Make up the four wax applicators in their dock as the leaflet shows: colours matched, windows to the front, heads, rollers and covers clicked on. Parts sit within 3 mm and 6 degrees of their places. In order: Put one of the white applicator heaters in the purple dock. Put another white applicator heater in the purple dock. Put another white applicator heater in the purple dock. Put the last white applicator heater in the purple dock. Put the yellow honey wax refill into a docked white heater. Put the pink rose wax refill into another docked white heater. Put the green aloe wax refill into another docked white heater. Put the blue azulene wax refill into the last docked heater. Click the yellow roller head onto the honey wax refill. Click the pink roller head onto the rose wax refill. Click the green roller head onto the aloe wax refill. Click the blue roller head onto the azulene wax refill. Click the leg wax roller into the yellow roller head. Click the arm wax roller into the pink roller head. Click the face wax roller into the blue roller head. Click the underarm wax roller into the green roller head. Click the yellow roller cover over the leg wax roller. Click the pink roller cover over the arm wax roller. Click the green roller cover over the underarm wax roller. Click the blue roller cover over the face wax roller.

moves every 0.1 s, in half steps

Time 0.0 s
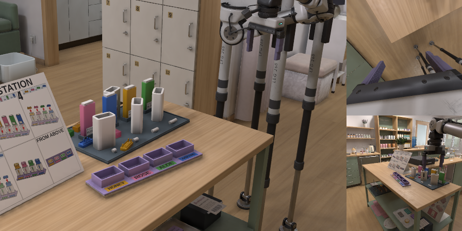C524 R578610642500600500437499577110e640578702

hold
R500494500
R500480500e500482500
R500462500e500464500
R500450500e500452500
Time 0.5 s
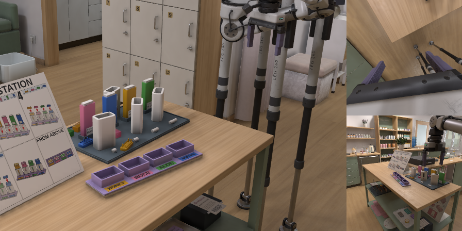C524 R578606642500600500437499577110e640575702

R500452500e500452500
R500460500e501454501
R500474500e501468501
hold
hold
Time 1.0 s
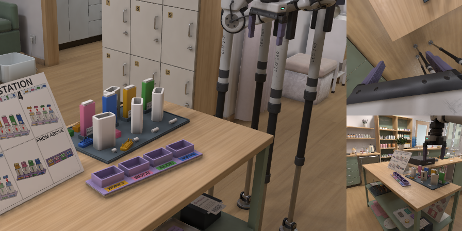C524 R579598642500600501437499577110e640566702

hold
hold
hold
hold
Re503520489
Re504540476
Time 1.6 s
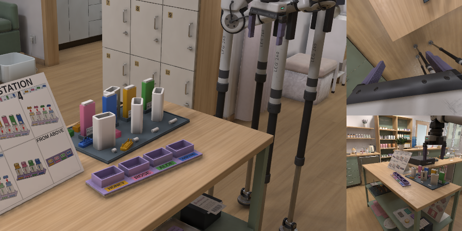C524 R578598642500600500437500577110e640567702

Re504550470
hold
hold
hold
hold
B500502500
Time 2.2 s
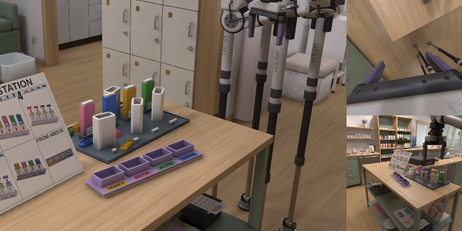C524 R578598642500600500437500577110e640573698

B501504500
B501508500
B502511500
B502515500
B503518500
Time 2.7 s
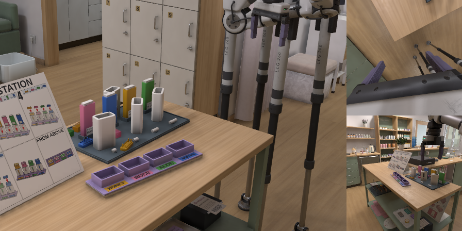C524 R581598638500600500437500577110e642573694

B503522500
B503525500
B504527500
B504530500
B505533500
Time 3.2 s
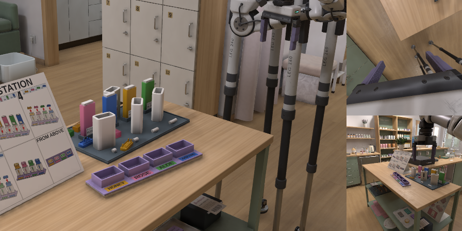C524 R587598629500600500437499577110e649573684

B505535500
B506537500
B506540500
B506542500
B506544500
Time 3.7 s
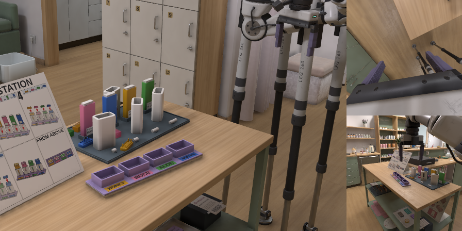C524 R597598611500600500437500577110e659573667

B506545500
B506547500
B507547500
B507548500
B507549500
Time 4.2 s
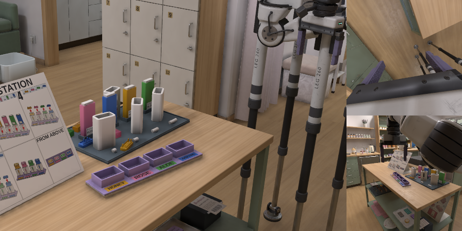C524 R610598591500600500437499577110e671573647

B507550500
B507550500
B507549500
B507549500
B507548500
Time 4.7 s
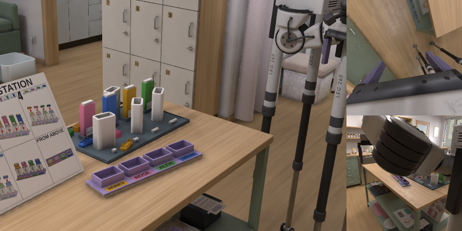C524 R623598570500600500437499577110e685573626

B507548500
B507547500
B507546500
B506544500
B506542500
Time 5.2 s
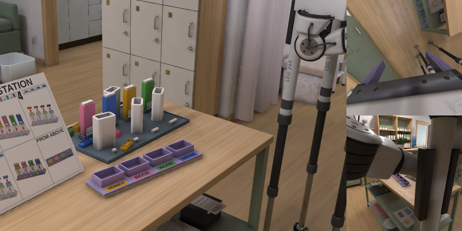C524 R634598551500600500437499577110e697573606

B505540500
B505537500
B505535500
B505533500
B505531499
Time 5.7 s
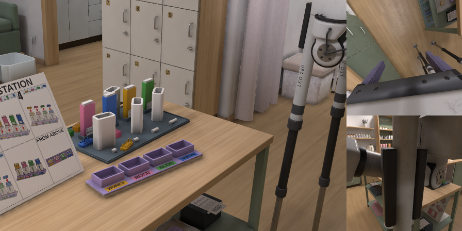C524 R645598534500600500437499577110e707573590

B504528499
B504525500
B503521501
B503518500
B502515500
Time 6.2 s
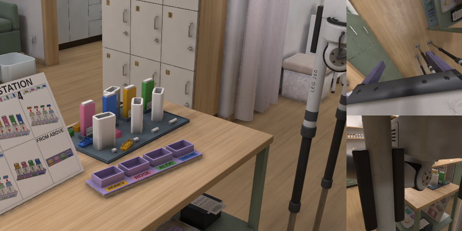C524 R651598523500600501437499577110e713573580

B501512500
B501508500
B501505500
B501502499
B501503498
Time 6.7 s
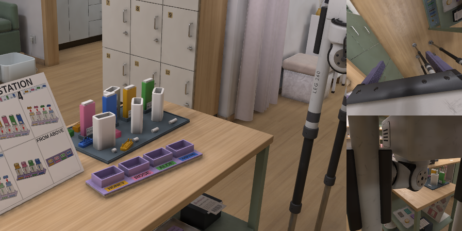C524 R653598520500600500437499577110e715573576

B503505494
B505509491
B507512487
B509515483
B511518479
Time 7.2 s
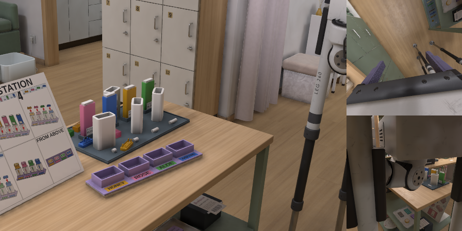C524 R649598516500600500440500580110e713573570

B513521476
B515525474
B517527470
B518530467
B520532464
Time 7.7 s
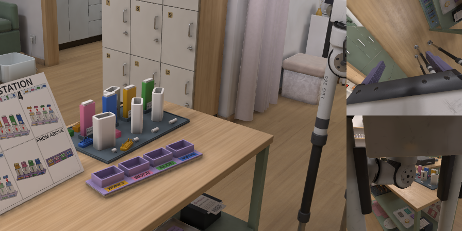C524 R637598506500600500447500585110e706573554

B521534462
B523536459
B524538456
B526541454
B527542453
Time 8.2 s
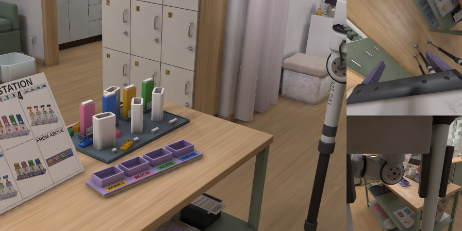C524 R617598494500600500460500592110e692573531

B528544451
B529545449
B529546448
B530546447
B530547447
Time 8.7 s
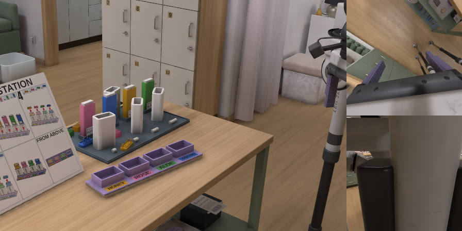C524 R594598483500600501475500597110e671573506

B531548446
B531548446
B531548445
B531548445
B531548446
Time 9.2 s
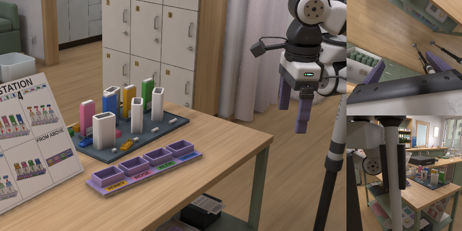C524 R561598476500600500496500600110e644573484

B530547447
B530546448
B529545449
B528544451
B527542452
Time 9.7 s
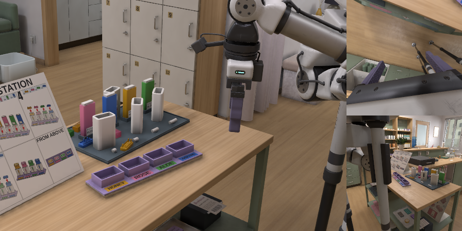C524 R534598475500600500512500599110e615573468

B526541454
B525539456
B523537458
B522535461
R501500501 B520532464
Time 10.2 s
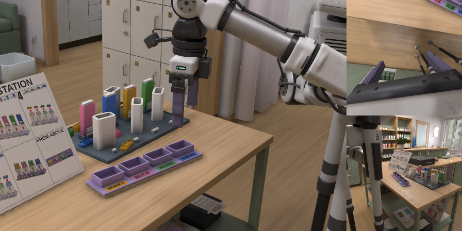C524 R507598478500600500529499596110e589573458

B518530467
B517527469
B515525472
B513522475
B511519479
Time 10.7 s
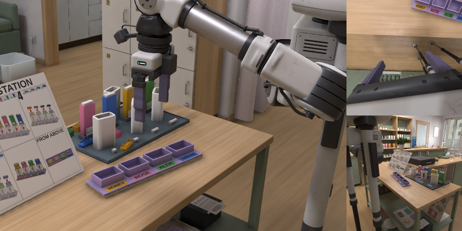C524 R492598482500600500538499593110e570573454

B510516483
B508512487
B505509490
B503506493
hold
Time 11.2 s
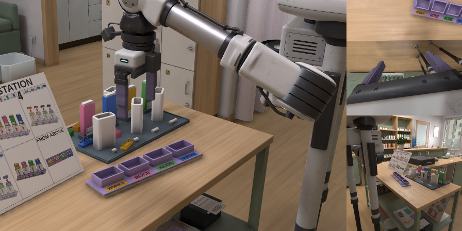C524 R484598485500600500543499590110e562573453

hold
hold
hold
hold
hold
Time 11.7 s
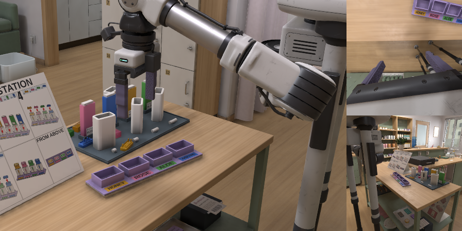C524 R484598485500600500543499590110e562573453

R499506518500504500460e503484506
R498512540500510500460e502472510
R495524574500518500460e485476510
R493532596500524500500e463490509
R491538612500526500460e446500509
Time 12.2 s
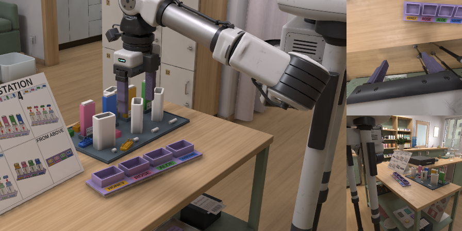C524 R483602497500600500552500585090e559569455

R492538615500526500466e438502512
R493536616501528501500e431504516
R493536616501528501500e424502524
R493536616501528501500e421498529
R492538615500528500500e408512534
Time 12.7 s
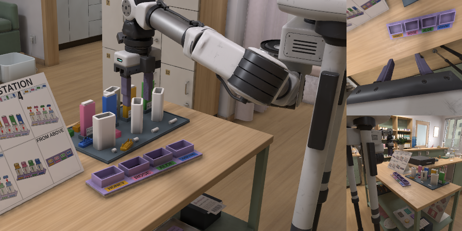C524 R482612526500600500571500571056e541569460

R492538615500528500500
R492538617501526499500
R493536616501526501500
R493536616501528501500e413502566
R493536616501528501500e416500572
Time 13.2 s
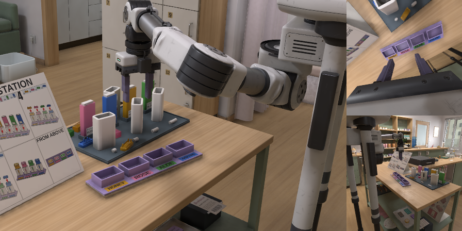C524 R480622558500600500587500550056e518572473

R492538615500528500500e416504580
R492538615500526500500e420510584
R492538615500526500500e426514590
R493536616503528500500e433514594
R493536616501528501500e439516597
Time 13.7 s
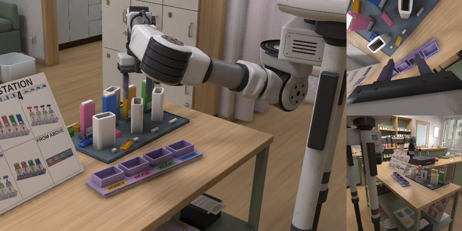C524 R479630584501600499595500530056e498574496

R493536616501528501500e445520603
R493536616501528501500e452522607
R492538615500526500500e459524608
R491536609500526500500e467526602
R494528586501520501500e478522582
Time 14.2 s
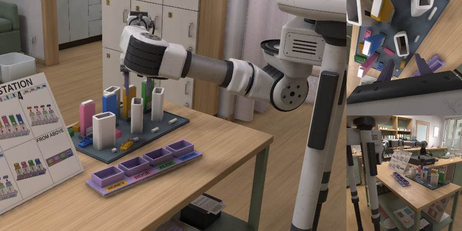C524 R477640615501600499600499505056e486579523

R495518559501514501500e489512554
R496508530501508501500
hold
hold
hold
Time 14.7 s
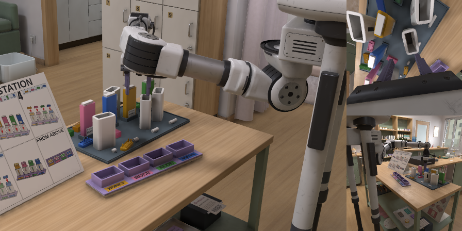C524 R477642620500600500600500500056e485581530

hold
R504500507
R513500515500498500500
R524500529
R530500538
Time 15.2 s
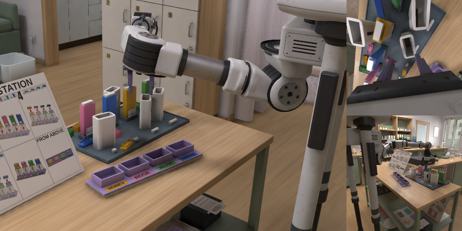C524 R480642624500600500600500501056e485581533

R527500535501500499500
R519500524500498497500
R509498511
R503498506500500500500
hold
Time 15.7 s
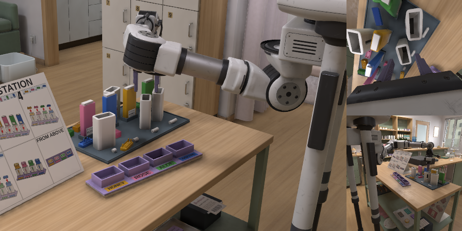C524 R483642628501600500600499502056e484582538

hold
hold
R500516500
R500532500e499508501
R500546500
R500548500
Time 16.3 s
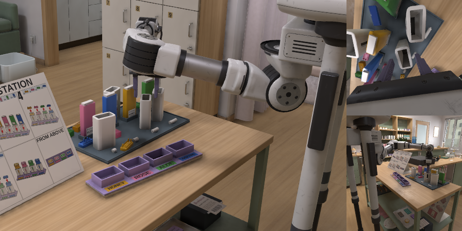C524 R483648629501600500600499502056e484583538

R500544500
R500536500
R500522500
R500512500
hold
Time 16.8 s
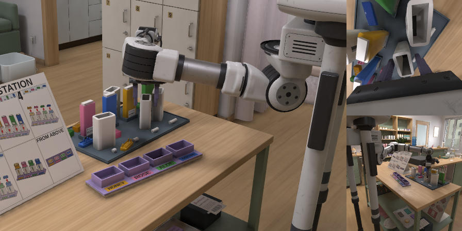C524 R483655629501600500600499502056e483588538

hold
R500502500500500500460
R500502500500500500460
R500500500500500500460
hold
